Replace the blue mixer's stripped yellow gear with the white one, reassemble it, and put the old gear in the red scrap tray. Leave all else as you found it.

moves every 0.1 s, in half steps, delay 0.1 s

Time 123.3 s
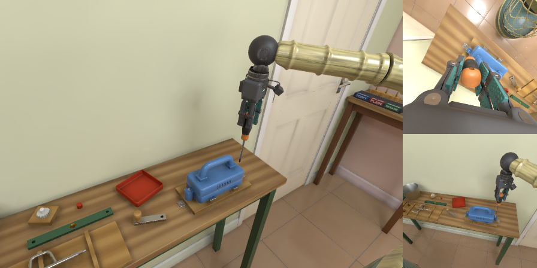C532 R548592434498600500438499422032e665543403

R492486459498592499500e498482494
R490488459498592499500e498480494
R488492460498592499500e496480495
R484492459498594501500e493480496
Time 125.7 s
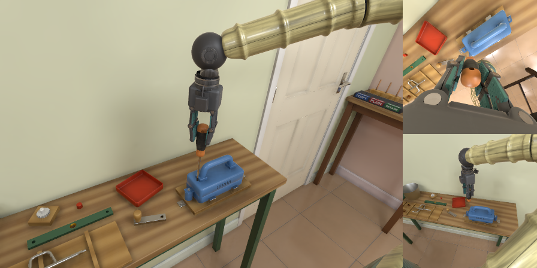C532 R507588401499600499593500464032e620491390

R476510503500610500500e442448452
R486514502499608498500e445450449
R494514500499594498500e455458453
R498512501500572500500e459462454
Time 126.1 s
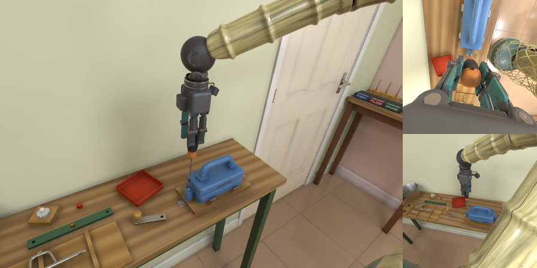C532 R501591402499600499537499407032e606480380

R502508499502544499500e468470462
R502502499502518499500e484484480
R500498500500504500500
hold
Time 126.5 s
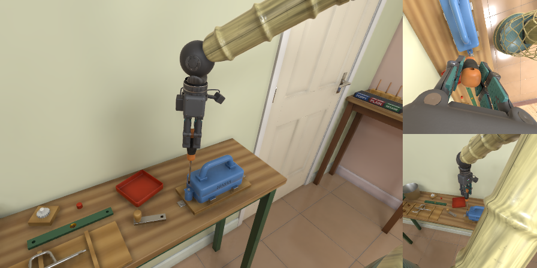C532 R501593402499600500501500400032e600474372

hold
hold
R499510498e488496493
R501522498e478494488
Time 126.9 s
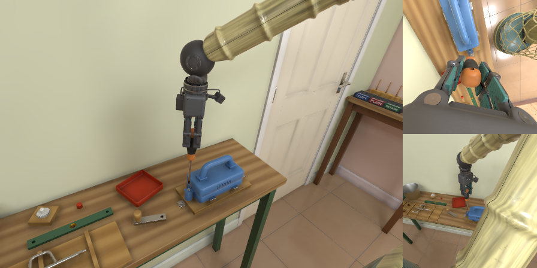C532 R501593402499600499501499400032e600474372

R499526498e474494489
R501522498e476494490
R501512498e486496494
Re495500497
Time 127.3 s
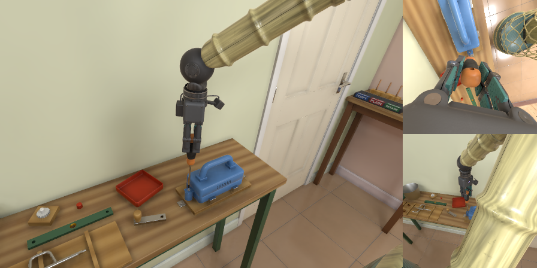C532 R501598402499600499501499400032e595472370

hold
hold
hold
R500500500e492496494
R500504500e484492488
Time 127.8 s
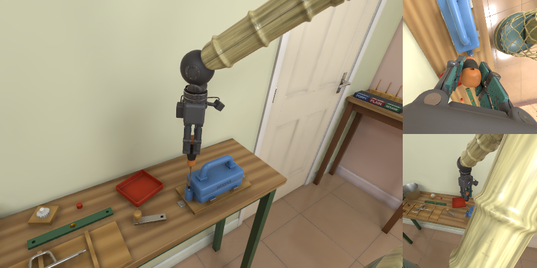C532 R501598402499600499501499400032e595472370

R499504498e481492485
R499504498e480492483
R500504500502500499500e480492483
R500498500e503502503
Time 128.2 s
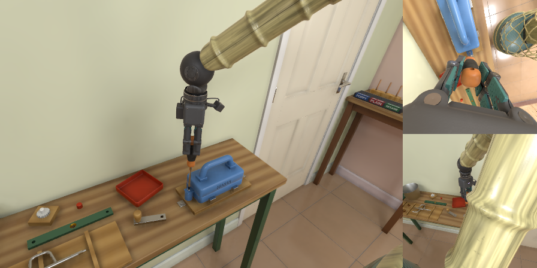C532 R501599402499600499501499400032e592471367

Re506504507
hold
R500500500
hold
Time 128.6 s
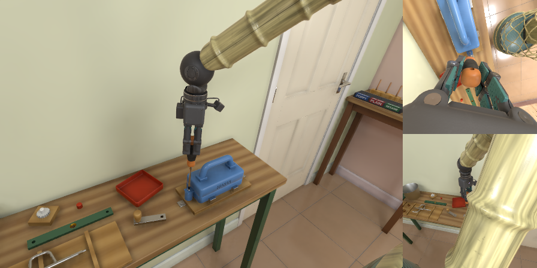C532 R501599402499600499501499400032e592471367

hold
R500504500e489496491
R500508500502496499500e481492485
R500508500502474499500e488496493
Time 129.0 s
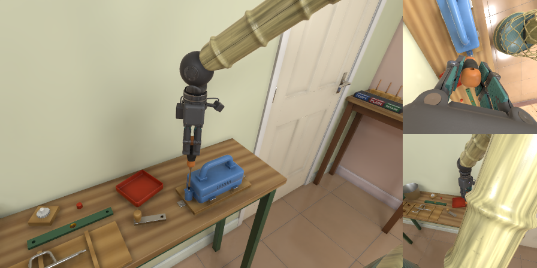C532 R501599402499600499501499400032e591471367

R500508500502448499500e507510517
R501508502500426500500e529528543
R501508502500410500500e543542560
R501504502500402500500e546548564
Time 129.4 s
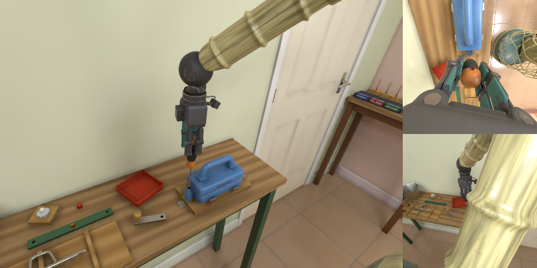C532 R501599402500600499535499406032e593472370

R500504500501400502500
R500504500498400501500e540550559
R500504500498400501500
R500504500498400501500e535554554
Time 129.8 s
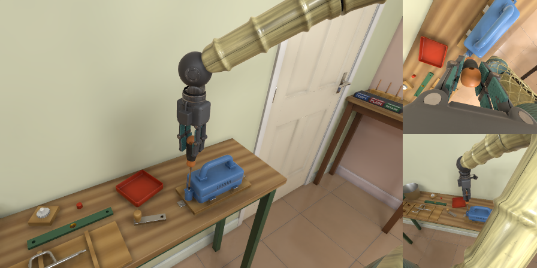C532 R501600402501600500589499454032e602482382

R499504498498402501500
R499504498498402501500e529554548
R500504500498402499500
R502504499498400499500e523552541
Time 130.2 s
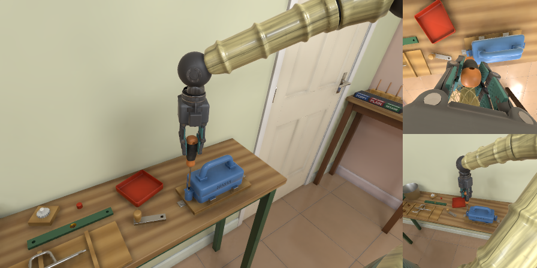C532 R501600402501600501596499526032e609492392

R502504499498400499500
R502504499498402499500e514546533
R502504499499404498500
R502504499499416498500e507536523
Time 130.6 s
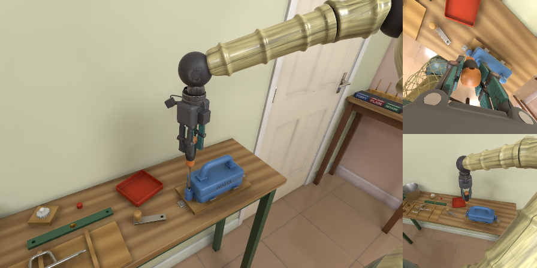C532 R501600402500600501554499584032e614502400

R502504499501436498500
R502504499501462498500
hold
R500504500
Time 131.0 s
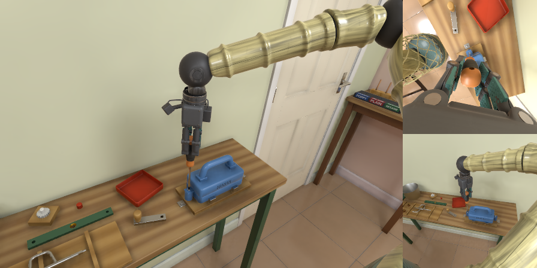C532 R501600402500600501508499600032e616507403

hold
hold
R500506500
R498508499501496498500
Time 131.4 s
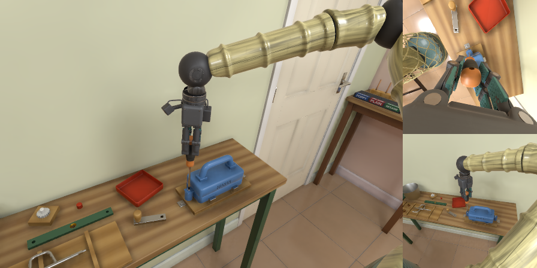C532 R501600402500600501507499600032e616507403

R498508499501474498500e495514510
R500508500501450498500e503526516
R502508501500426500500e509532518
R502508501500408500500e509534518
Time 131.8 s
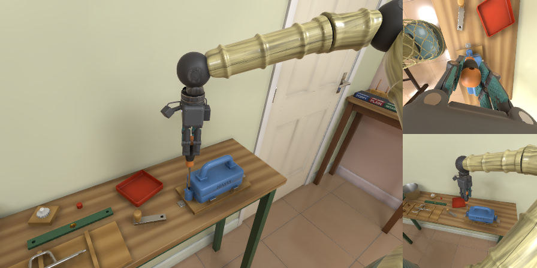C532 R500600402501600501481499598032e616510405

R502508499502402499500e508534519
R502508499502402499500e507532517
R500508500502402499500e505532515
R500508500502402499500e505532515
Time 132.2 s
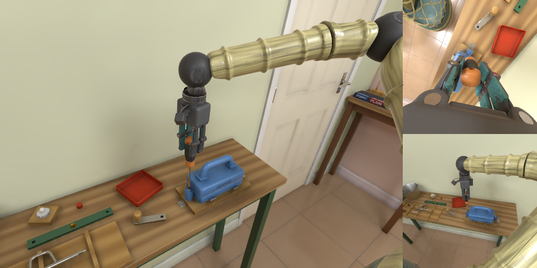C532 R501600401500600501421499561032e618517408

R501508502502400499500e506532515
R501506502500400500500e506532515
R501506502502400499500
R501506502502400499500e504530513
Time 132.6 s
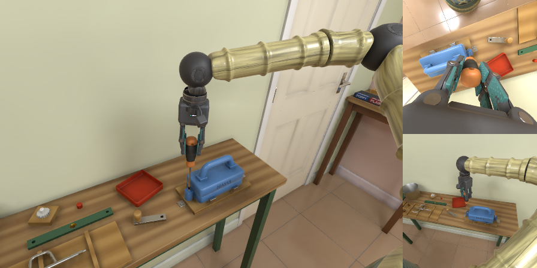C532 R501600401499600501400499491032e619523411

R500506500502402499500
R501506502502402499500
R501506502501400502500e505530511
R500506500502402501500
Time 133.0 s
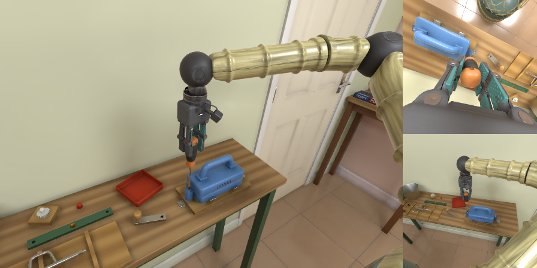C532 R501600402499600500432499427032e620528414

R500506500502416499500
R500506500502434499500e500520508
R500506500502462499500
hold
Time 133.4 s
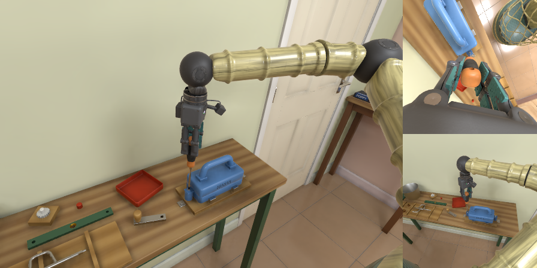C532 R501600401499600500482500402032e621533415

R501506502500498500500
hold
hold
R498498501
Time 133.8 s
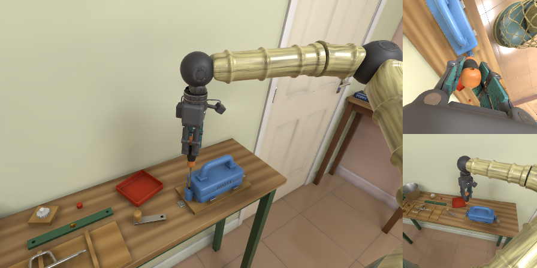C532 R501600402499600499484499401032e621534416

R500490500502504499500
R500488500502528499500
R499492498502554499500
R499496496500578500500e498482492
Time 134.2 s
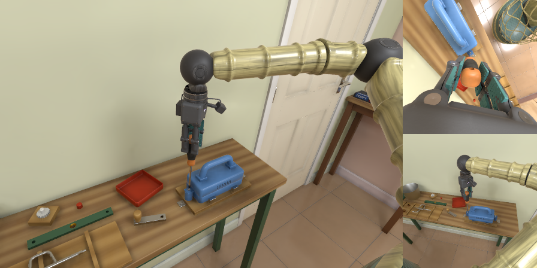C532 R501598402499600500470500405032e621532415

R498500499500594500500
R498500501500602500500e497476490
R500498500500604500500
R499498498500604500500e497472488
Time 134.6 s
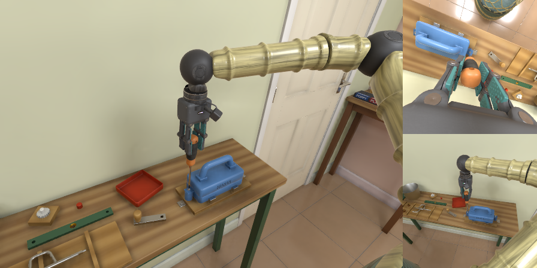C532 R501598402499600500415499447032e621528413

R499498498501604498500
R499500498499604498500e492472488
R498498499500604500500
R500498500500604500500e494470485
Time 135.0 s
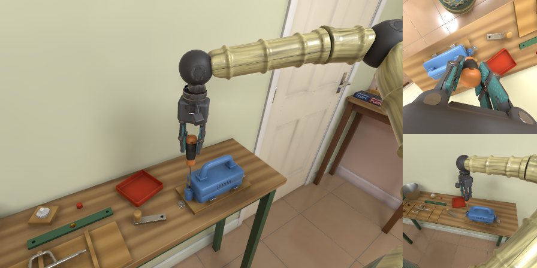C532 R501598402500600501402500522032e619521410

R500498500502602499500
R500498500502604499500e491468484
R499498498500604500500
R499498498500602500500e490466480
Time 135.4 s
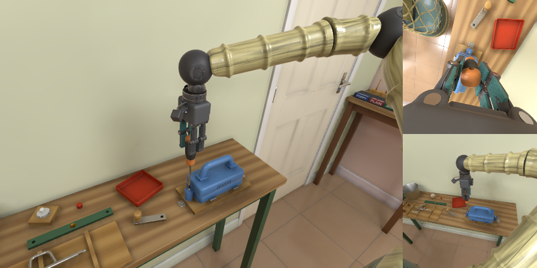C532 R501598402500600501446499584032e618514407

R500498500500602500500
R500498500499604498500e487462477
R498498499499604498500
R500500500502604499500e484460473
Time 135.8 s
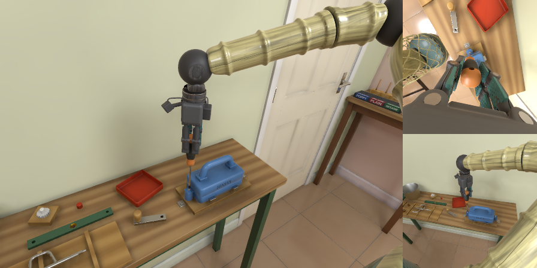C532 R501598402501600500521500598032e616506402

R500498500502604499500
R500498500500604500500e483458470
R499498498500602500500
R499498498500604500500e479454463
